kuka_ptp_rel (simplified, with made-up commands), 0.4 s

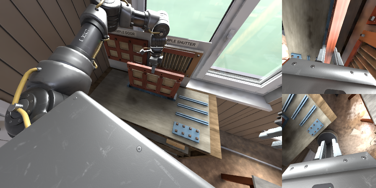R joints 139 39 -118 136 -67 29 20, 381 -260 390, 0 0 -100, -29 -96 0, 22. L joints 108 26 -119 83 -71 18 69, 599 265 260, 1 0 -100, 97 23 1, 22. Torso joints 761. Base. Head 34 54. Camera 111 41 707, 48 33 -81, 56 -83 0

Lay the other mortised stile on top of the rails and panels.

R: PTP_REL {A1 -0.02, A2 0.03, A3 -0.03, A4 -0.03, A5 -0.01, A6 -0.02, A7 -0.06}
L: PTP_REL {A1 -2.07, A2 0.01, A3 -0.10, A4 -0.31, A5 1.20, A6 -1.60, A7 0.05}
L: GRIP(0.0)
